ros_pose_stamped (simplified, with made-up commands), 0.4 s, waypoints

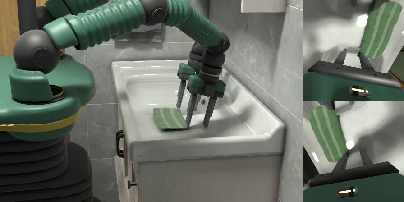R 535 46 812, -21 1 -98, 98 -4 -21, 48. L 540 201 810, -21 1 -98, -98 4 21, 48. Base. Camera 134 -1317 1376, 17 93 -33, 98 -18 1
right_pose: {position: {x: 0.5348, y: 0.0461, z: 0.8116}, orientation: {x: -0.716, y: -0.691, z: 0.071, w: 0.075}}
right_gripper: {position: 0.0477}
left_pose: {position: {x: 0.5398, y: 0.2007, z: 0.8100}, orientation: {x: 0.688, y: -0.718, z: -0.077, w: 0.071}}
left_gripper: {position: 0.0477}
base: {forward: 0.0000, left: 0.0000, turn_left: 0.000}

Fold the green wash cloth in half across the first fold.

right_pose: {position: {x: 0.5341, y: 0.0436, z: 0.8307}, orientation: {x: -0.716, y: -0.690, z: 0.071, w: 0.074}}
left_pose: {position: {x: 0.5399, y: 0.2015, z: 0.8169}, orientation: {x: 0.688, y: -0.718, z: -0.077, w: 0.070}}
left_gripper: {position: 0.0507}
